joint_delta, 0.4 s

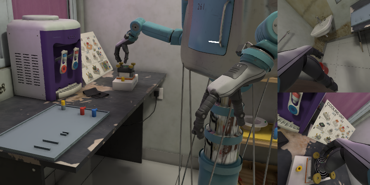R joints -21 16 59 107 16 -70 23, 169 -646 865, 0 0 -100, 36 -93 -1, 30, tips 15 24 124, 24 70 125, 6 70 125. L joints -21 56 3 134 29 -63 38, 350 340 921, 0 0 -100, -100 0 0, 96, tips 15 12 123, 21 -106 124, 4 -106 125. Torso joints 380. Base. Camera 740 742 1163, -42 -86 -31, -90 43 2

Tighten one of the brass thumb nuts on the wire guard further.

R479546488440599564403501t500500500i500500500m500500500 L500500500500500501500500 B500500500
